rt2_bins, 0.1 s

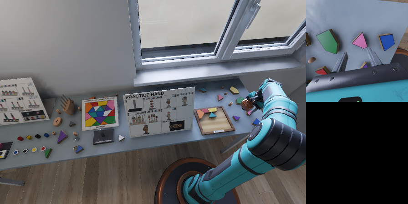R 322 -553 54, 0 0 -100, -100 1 0, 58. Camera 140 298 898, 51 -26 -82, -45 -89 1

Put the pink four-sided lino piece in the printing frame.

0 127 124 127 128 128 134 97
